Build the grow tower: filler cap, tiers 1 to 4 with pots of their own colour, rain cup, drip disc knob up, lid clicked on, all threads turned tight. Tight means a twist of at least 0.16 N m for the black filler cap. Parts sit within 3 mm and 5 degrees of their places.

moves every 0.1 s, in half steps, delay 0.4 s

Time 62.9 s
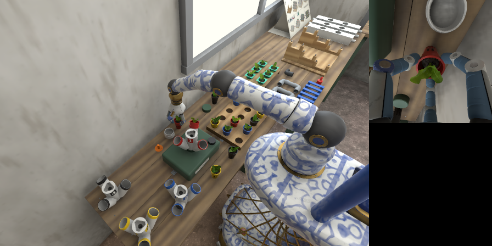C550 R486729448500600500440500580042t500472647i525514647m474515646e534622398

hold
hold
R500480500i490495496
R500458500
R500442496
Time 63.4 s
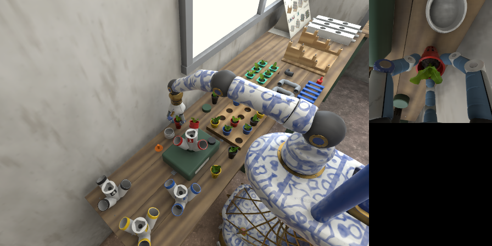C550 R486729448500600500440500580040t500473646i523513646m474515646e534622398

R499434490500496498500
R496426476501484492500
R492422461503474486500
R487418445504466482500
R487414428502460478500
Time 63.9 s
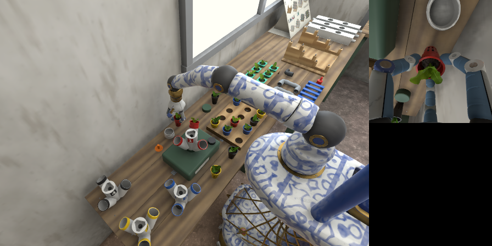C550 R486721448500600500440500580039t500473646i523513646m474515646e534615397

R486414420500458478500
R484416418498460478500e484458434
R484420412498460476500
R483428408496460476500
R481440402495460473500
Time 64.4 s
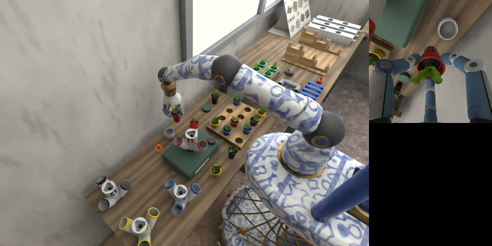C550 R484700436511599504422506562039t500473646i523513646m474515646e531599386

R480454396493460473500
R480480392492462475500
R484506400492466477500
R492524433492474481500
R499532470493484487500
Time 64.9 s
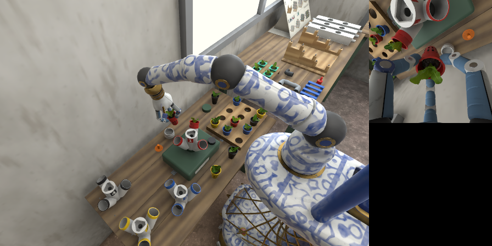C550 R480679412529595509408525529039t500473646i523513646m474515646e528590369

R501524490497492494500
hold
hold
hold
R510518503502498502500
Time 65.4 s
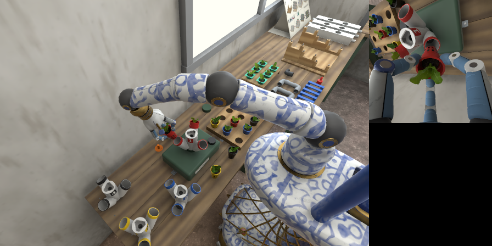C550 R477681392543589513410543501039t500473646i523513646m474515646e522596360

R518540504506496503500
R520548506506498501500
R520546506
R520540506
R518532506
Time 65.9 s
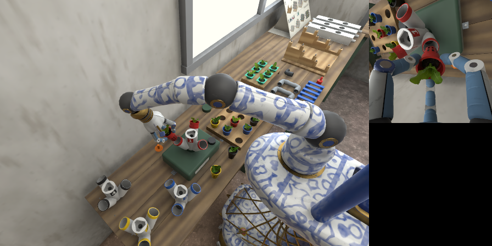C550 R478684392543589514410544500039t500473646i523513646m474515646e522596359

R514526503502498500500
R510520503502498498500
R506514501503500492500
R504512502503500488500
hold
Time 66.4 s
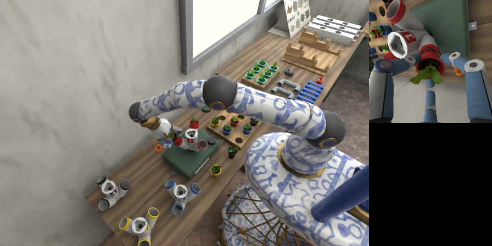C550 R483695393543589517410544500039t500473646i523513646m474515646e522598359

hold
Ri490496497m512494496
hold
Rt500506498i493497498m509496497
Rt500502499i497499499m503498499
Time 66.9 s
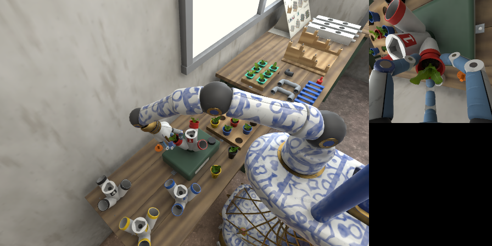C550 R485699394548586519413549500039t500473646i523513646m474515646e520603358

Rt500499500i500500499m499500500
Rt500499500i501500500m499500500
Rt500498500i501501500m499501500
Rt500497500i502501500m498501500
Rt500493500i505503500m495503500
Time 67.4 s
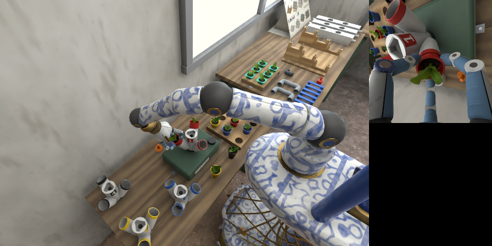C550 R485699394548586519413549500041t500473646i524514646m474515646e520603358

Ri506503500
Rm498501500
hold
R500500500500500498500
hold
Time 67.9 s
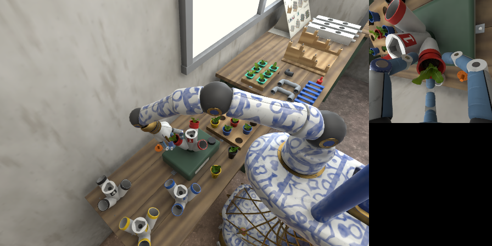C550 R485699394548586519413549500051t500467647i528516646m470517646e520603358

hold
hold
R490484495
R481468492
R477458492
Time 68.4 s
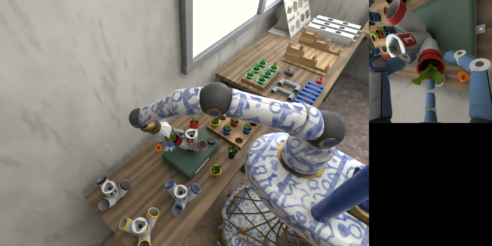C550 R485699394549585519413550500056t500464646i531518646m469518646e520603358

R478456494t500497500i503502500m498501500
R490452501496496502500t500495500i504503500m496502500
R511450515488488503500
R546448541480480504500t500497500
R576452564474474503500m499501500
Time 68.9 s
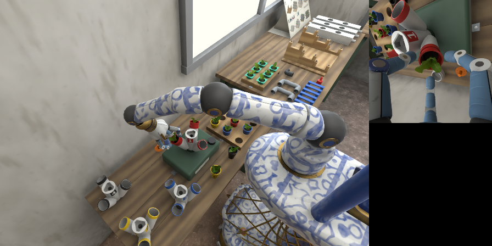C550 R480691392549585519413549500057t500464646i532518646m468518646e520603358

R592452571471470505500i501500500
R590456569473470505500
R571464553479476506500
R549476535486484503500
R524488518492492501500
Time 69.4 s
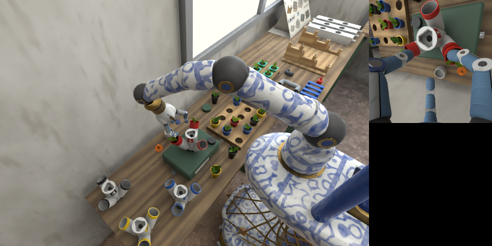C550 R494678404541590511413543474065t500459646i535520646m465520646e532581367

hold
hold
hold
hold
B494495500
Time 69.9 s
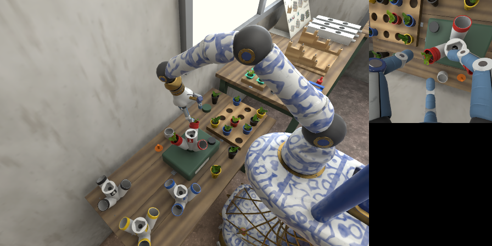C550 R505673412537593505417535458065t500459646i535520646m465520646e541571373

B485487500
B476479500
R506496501500500500500 B473475500
B475477500
B481483500
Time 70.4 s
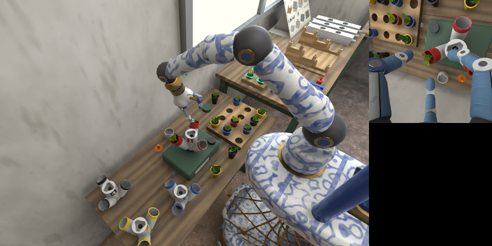C550 R507673412537593506417536458066t500459646i535520646m465520646e542572373

hold
R496502500
hold
hold
hold
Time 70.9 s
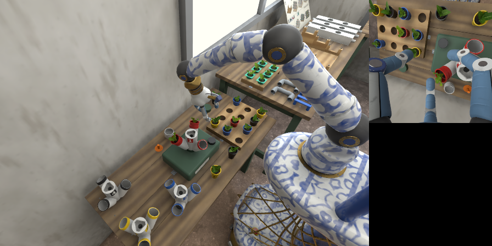C550 R524672412537593506417536458066t500459646i535520646m465520646e559572373

hold
hold
hold
R515510511496494502500
R530524523490488503500
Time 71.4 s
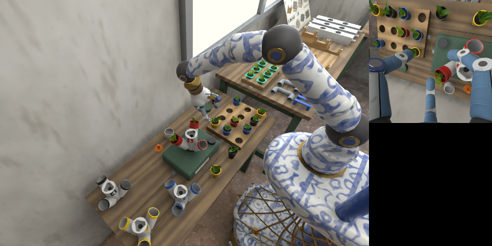C550 R523673412537593506417536458066t500459646i535520646m465520646e559572373

R550538539485482507500
R565550551481476508500
R575556556479470510500
R577558558479470512500
R577560558479470514500
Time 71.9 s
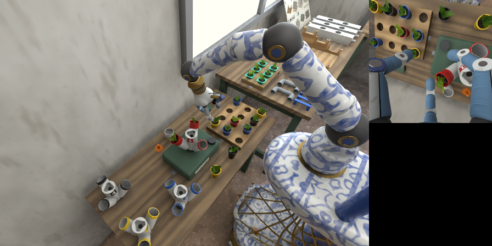C550 R528676415536593503419532451066t500459646i535520646m465520646e560571375

R579562560479470514500
R579560560481468514500
R577560558481468514500
R569564553483470514500
R560568544485472515500
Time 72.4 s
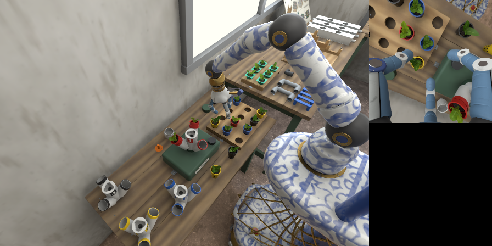C550 R548692430526596493433512426066t500459646i535520646m465520646e570573392

R537558528489480511500
R515544511493486509500
R502522502
R500506500
hold
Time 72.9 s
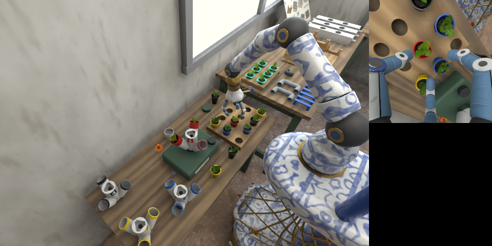C550 R566710443517597482456491411066t500459646i535520646m465520646e585584412

hold
R502518502
R502538504t500503500i498499500m502499500
R500550502i497498500m503498500
R500552500t500506499i492496499m508495499
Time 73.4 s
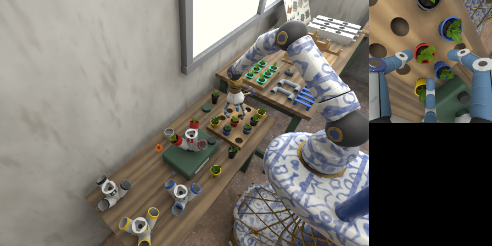C550 R567714444514597481460488409066t500459646i535520646m465520646e587589416

R500546500t500501500i499499500m501499500
R500536500
R500520500
hold
hold
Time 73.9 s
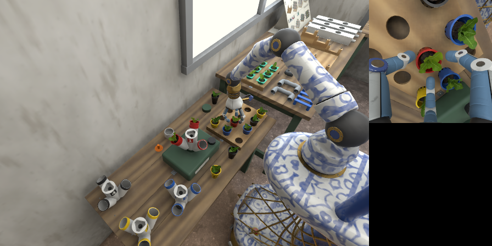C550 R567725445515597480460488409055t500463646i531518646m470518646e586597419

Rt500503500i498499500m502499500
Rt500505500i496498500m504498500
hold
Rt500505500i496498500m504498500
Rt500505500i496498500m504498500
Rt500505500i496498500m504498500
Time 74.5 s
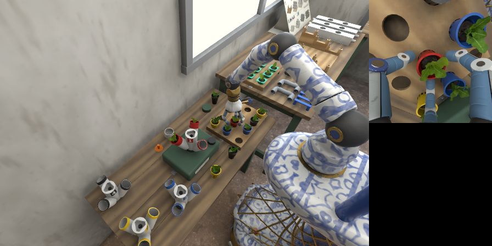C550 R567729445514597481460488409058t500463646i532518646m468518646e585601420

Rt500505500i496498500m504498500
Rt500499500i501500500m504498500
Rt500502499i498498499m502498499
Rt500505498i493496498m506496498
Rt500510497i488494496m509494496
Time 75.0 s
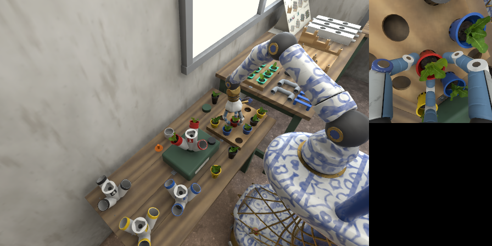C550 R567729445514597481460488409044t500471647i527515646m474515646e585601420

Ri489494496m510494496
hold
hold
R500476500
R500452500
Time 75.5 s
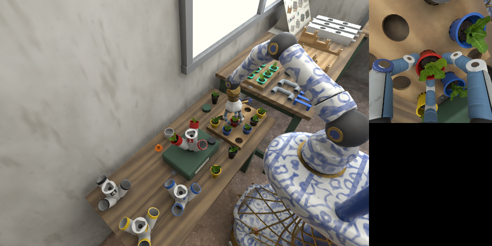C550 R567729445514597481460488409041t500472646i525515646m476514646e585601420

R498438496500498500500e502450480
R495430491502494502500
R488418481505482507500
R481404468511470511500
R474396455515460513500i492493497
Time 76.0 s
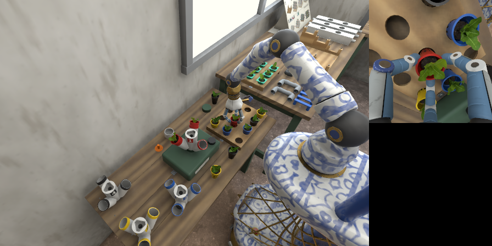C550 R567724445514597481460488409040t500472646i524515646m476514646e586597419

R467394443515458513500
R462400434515458511500
R455410425517456512500
R446428414517456510500
R443446406517458508500
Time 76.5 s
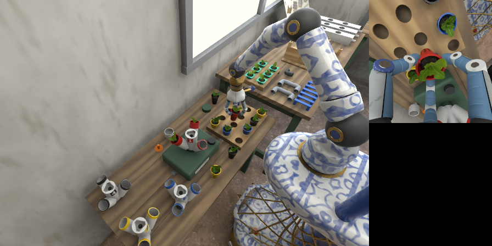C550 R563701438510599492480494402040t500472646i525514646m476514646e589574406

R439464400520458506500
R436478393520458504500
R434490393520458502500
R434498393522460502500
R436506395522462500500
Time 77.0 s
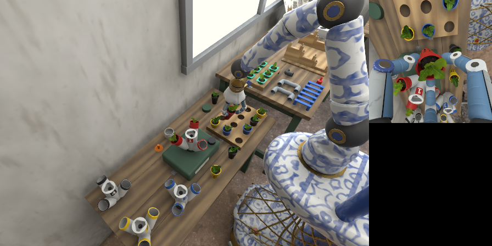C550 R549679417499599511520511403040t500472646i525514646m476514646e592554382

R439512404522462500500
R456524437516470500500t500509497m508493497
R477532470510480499500
R491524491506490501500
hold
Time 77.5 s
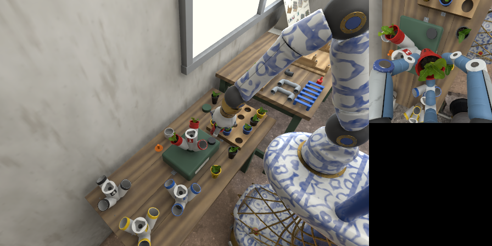C550 R531676389490595530555530422040t500472646i525514646m476514646e584550362

R500500500500500500500
hold
hold
R495520506502500500500
R487540511504500502500
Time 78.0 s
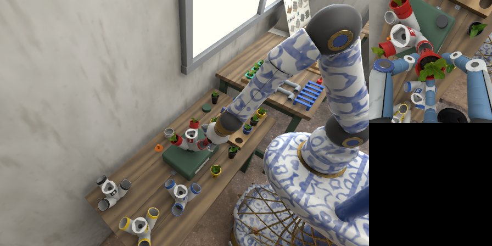C550 R524682381485592537567537435040t500472646i525514646m476514646e575554355

R481550514e449534485
R483550514
R487542515
R489534513
R491526509502500502500
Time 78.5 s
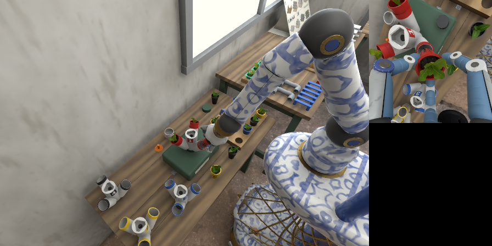C550 R523686382485591538567538436040t500472646i525514646m476514646e570557355

R493520507
R495514506505500507500
R498512504509500509500e484514462
R498506500507500507500e491510471
hold
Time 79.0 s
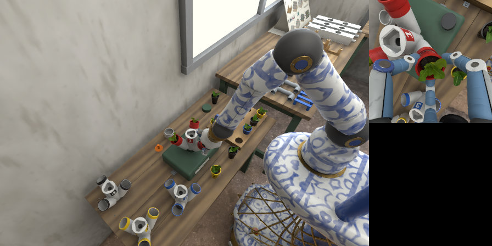C550 R519698386484591539566539436040t500472646i525514646m476513646e559566353

hold
hold
Rt500507498i494495498m507495498
Rt500502499i498498499m502498499
Rt500499500i501500500m499500500
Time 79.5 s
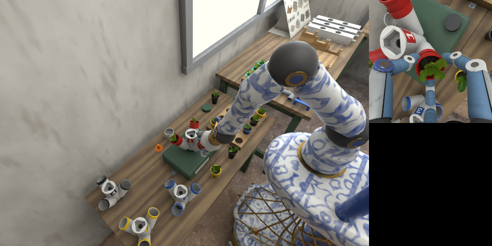C550 R518700387480588543564545438040t500472646i525514646m476513646e557568348

Rt500499500i501501500m499501500
Rt500499500i502501500m498501500
Rt500498500i502501500m498501500
Rt500494500i505502500m495503500
Rt500494500i504502500
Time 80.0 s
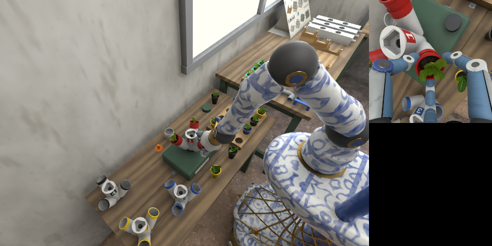C550 R518700387480588543564545438043t500471646i526515646m475514646e557568348

hold
Rt500499500
hold
Ri500501500
Rm500501500
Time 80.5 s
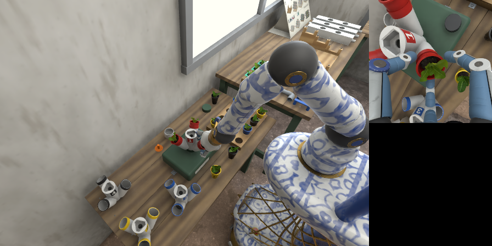C550 R518700387480588543564545438055t500464647i531517646m469517647e557568348

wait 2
R507484493
R513466485
R516456479
R514456481498502500500t500503500i498499500m502498500
R499454492492510501500t500508500i493496500m507496500
R481452506484518500500t500511500i490494500m510494500
R453454530474530499500t500503499i497498499m504498499
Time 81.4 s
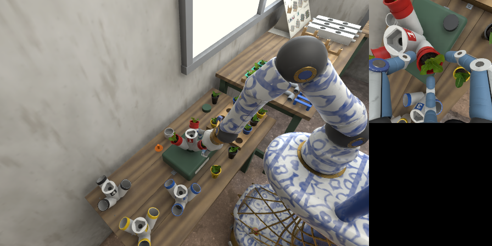C550 R520695384480588543564545438056t500464647i531518646m469518647e560565347

R425454549464538499500t500506498i493495497m508495497
R410454560462540498500t500503500i497498500m502498500
R408454559466538497500t500502500i498499500m502499500
R427464547474528497500t500504499i495498499m505497499
R451478533484518498500t500499501i502501501m499501501
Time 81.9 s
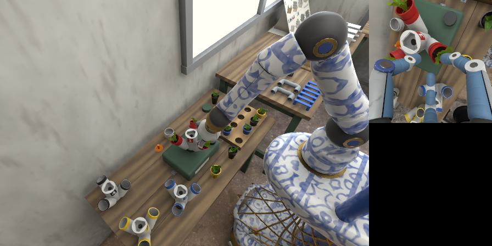C550 R512681388488595530549532419037t500473646i523513645m478513645e570559362

R474488518t500501500i498499500m502499500
R491496505498502500500t500499501i502501501m498501501
Rt500502500i498499500m502499500
Rt500499501i501501501m498501501
hold
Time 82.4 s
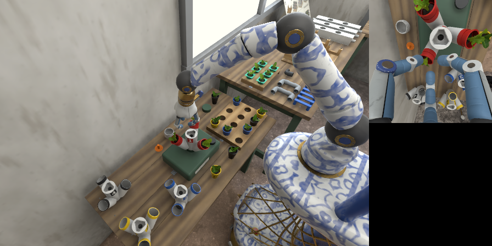C550 R496673398495599512529513405030t500477646i520512645m481511646e567567377

B505503500
B515508500
B524513500
B530517500
B533519501
B532518501
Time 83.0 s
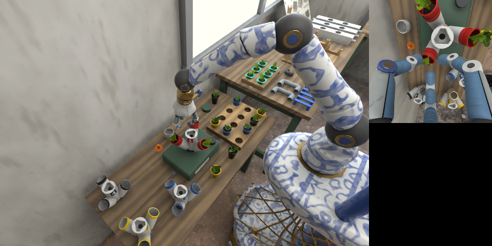C550 R494673399494599512529513405032t500476647i520512646m479512647e563567379

B528515500
B521511500
B511506500
hold
hold
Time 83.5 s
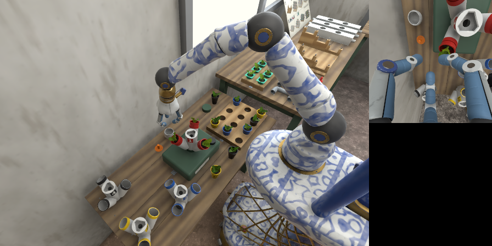C550 R477673402495599512529513405032t500476647i520512646m479512647e548567382

hold
hold
hold
hold
R493522505496504500500
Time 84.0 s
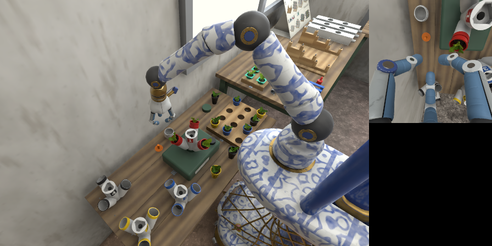C550 R471673404494599512529513405032t500476647i520512646m479512647e542567384

R485548511492510497500
R474578518490516495500
R468598521488518497500
R466612523488516497500
R466614523492512497500
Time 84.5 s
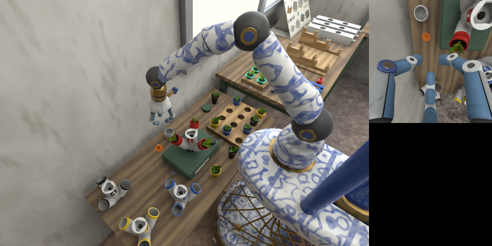C550 R471675404495599511528512405032t500476647i520512646m479512647e541569384

R468614521496508500500
R472608517498504502500
R483586510500502502500
R491558505
R498528502
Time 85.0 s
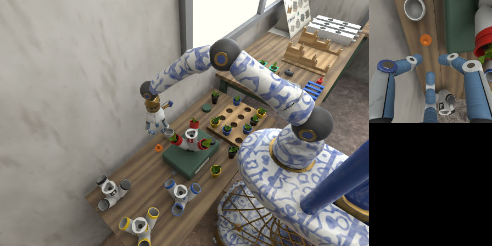C550 R462704410500600501514501401032t500476647i520512646m479512647e526599394

hold
hold
hold
hold
R500518500
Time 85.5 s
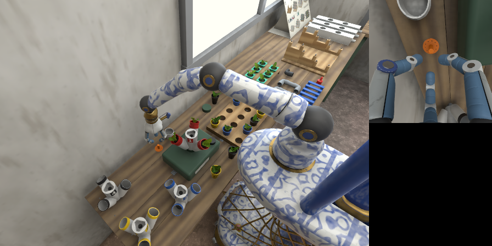C550 R458721412500600500513500401032t500476647i520512646m479512647e522611394

R502538498t500503500i498499500m503499500
R502548498t500503499i498499499m503499499
R502550498t500506498i493496498m507496497
R500546500t500501500i500499500m500499500
R500536500t500503499i497498499m504498499
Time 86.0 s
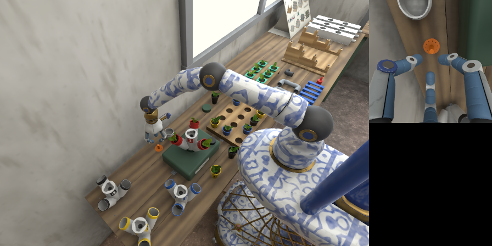C550 R458722412500600500513500401032t500476647i520512646m479512647e522612394

R500520498t500500501i501500501m499501501
R500506500500500500500t500502499i497498499m503499499
Rt500499501i501501501m498501501
Rt500501501i500500501m500500501
Rt500503501i498499501m502499501
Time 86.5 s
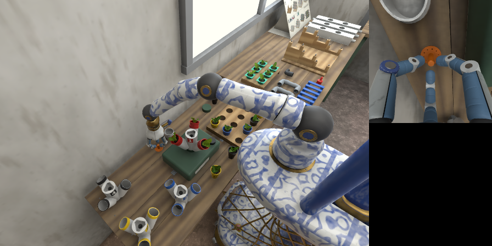C550 R459734412500600500513500401023t500480646i517510645m483509646e521622394

Rt500505500m503498501
Rt500505500i496498500m504497500
Rt500505500i496498500m504497500
Rt500505500i496498500m505497500
Rt500505500i496497500m505497500
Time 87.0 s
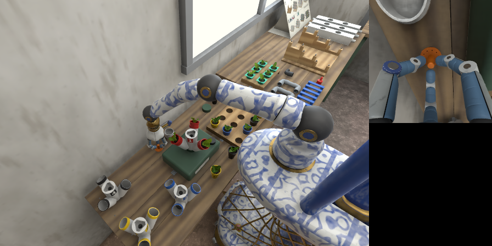C550 R459735412500600500513500401019t500483647i516509646m485509646e521623394

Rt500502498i497498498m503498498
Rt500506496i492495495m508495494
Rt500510494i487493492m513493491
Rt500511495i487493492m513493492
Rt500510495
